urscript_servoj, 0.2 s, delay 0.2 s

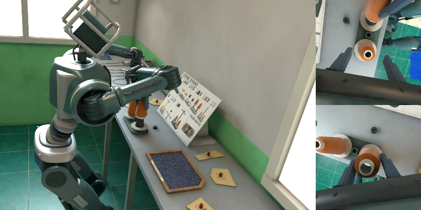R joints 111 2 -103 108 -94 67 -102, 366 102 164, 30 17 -94, 51 -86 0, 54. L joints 106 72 -100 122 -69 78 -42, 367 233 183, -2 -34 -94, -100 0 2, 72. Torso joints 362. Base. Camera -178 -1286 861, 38 83 -42, 93 -36 13
servoj([1.9353, 0.0349, -1.7970, 1.8886, -1.6357, 1.1724, -1.7874]) # right
rq_move(129) # right
servoj([1.8462, 1.2600, -1.7375, 2.1256, -1.2046, 1.3567, -0.7327]) # left
rq_move(88) # left
set_torso([0.362])
set_base([0.000, 0.000, 0.0000])

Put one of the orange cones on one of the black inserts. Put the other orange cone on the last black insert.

servoj([1.9207, 0.0292, -1.8151, 1.8935, -1.6602, 1.1595, -1.7722]) # right
rq_move(148) # right
